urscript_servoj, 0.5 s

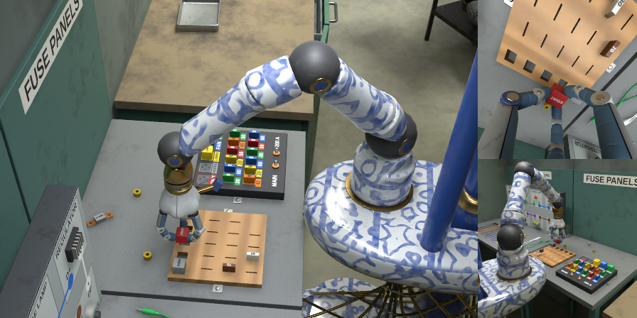R joints -44 37 -24 100 20 47 -86, 488 210 81, 0 0 -100, -13 99 0, 26, tips 0 -20 145, 19 10 146, -19 10 146. Torso joints 518. Base. Camera 181 1155 1212, 14 -72 -68, -98 -20 1
servoj([-0.7630, 0.6454, -0.4137, 1.7449, 0.3412, 0.8242, -1.5085])
rq_move(209)
set_thumb([0.000, -0.020, 0.145])
set_index([0.019, 0.010, 0.146])
set_middle([-0.019, 0.010, 0.146])
set_torso([0.518])
set_base([0.000, 0.000, 0.0000])

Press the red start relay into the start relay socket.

servoj([-0.5740, 0.5544, -0.4522, 1.8812, 0.3358, 0.7852, -1.7575])
rq_move(236)
set_thumb([0.000, -0.008, 0.139])
set_index([0.001, 0.001, 0.137])
set_middle([0.000, 0.000, 0.136])
set_base([0.000, 0.000, -0.0002])
